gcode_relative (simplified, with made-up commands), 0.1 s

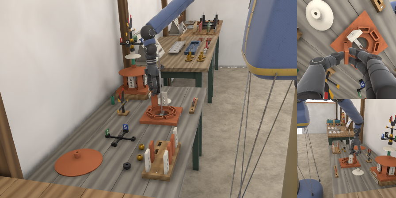R 644 -413 138, -3 5 -100, -62 78 6, 6, tips 0 -15 176, 15 13 178, -15 14 177. Base. Camera 327 1248 784, 19 -91 -38, -98 -18 -6

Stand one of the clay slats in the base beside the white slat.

G91 G1 X-0.1 Y0.4 Z-2.1 A0.0 B0.0 C0.0 S0.0
